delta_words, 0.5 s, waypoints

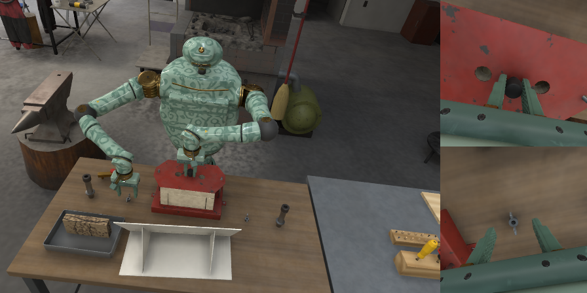R -306 1064 913, 0 100 0, -100 0 6, 63. L -33 932 940, 0 100 -1, -100 0 4, 25. Base. Camera 1108, 7 63 77, 99 -10 0

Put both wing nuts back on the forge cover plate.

R right 0 ccw 1 L left 1 tipright 1 open 19 B500499500
